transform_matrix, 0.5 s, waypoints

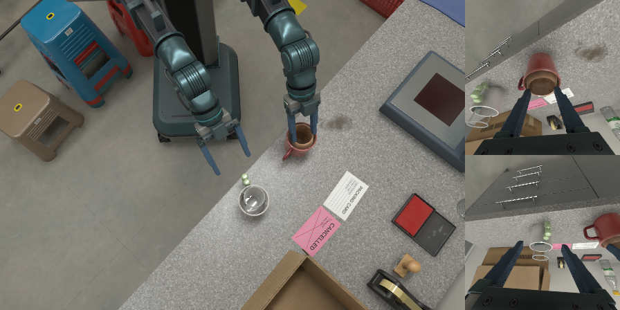R 668 182 139, 55 32 -77, -50 87 0, 80. L 593 380 113, 43 17 -89, -36 93 0, 49. Camera 883 182 947, -27 0 -96, 4 100 -1
right matrix: -0.672 -0.496 0.551 0.668 -0.381 0.869 0.317 0.182 -0.635 0.003 -0.772 0.139; gripper: 0.080
left matrix: -0.827 -0.356 0.434 0.593 -0.314 0.934 0.167 0.380 -0.465 0.002 -0.885 0.113; gripper: 0.049

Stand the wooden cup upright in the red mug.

right matrix: -0.672 -0.495 0.550 0.670 -0.382 0.869 0.316 0.184 -0.634 0.002 -0.773 0.138
left matrix: -0.761 -0.402 0.510 0.581 -0.328 0.916 0.233 0.403 -0.560 0.010 -0.828 0.125; gripper: 0.080
